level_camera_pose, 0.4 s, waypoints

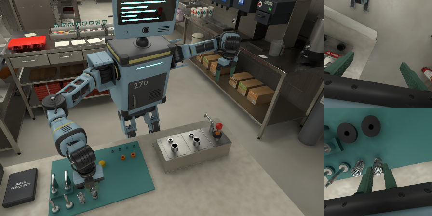R -279 828 515, 0 100 0, 94 0 33, 24. L 384 610 1129, 0 100 0, 84 0 54, 110. Base. Camera 906, 1 60 80, 100 -2 0
R430707379500600500594500533024 L596652532500600500584500554110 B500500500

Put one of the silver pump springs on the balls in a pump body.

R460692394500600500594500533000
